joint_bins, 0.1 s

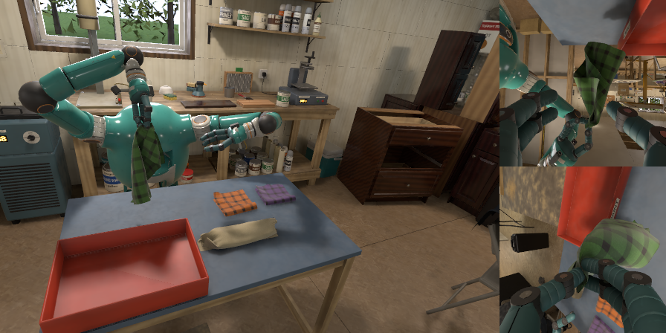R joints 154 56 -57 108 98 -109 -109, 438 -45 366, 61 8 -79, -75 -27 -60, 0, tips 0 -6 143, 12 6 145, -12 7 145. L joints 109 96 -57 103 -12 69 23, 448 154 287, -14 -93 -34, 99 -15 1, 56, tips 0 36 145, 12 -37 146, -12 -37 147. Torso joints 321. Base. Camera 1330 -113 689, -79 40 -46, 40 91 11

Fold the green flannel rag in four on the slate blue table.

124 128 131 120 136 130 124 0 128 128 128 128 128 128 128 128 128 128 128 128 128 128 128 128 113 128 128 128 128 128 128 128 128 128 128 128 128 128
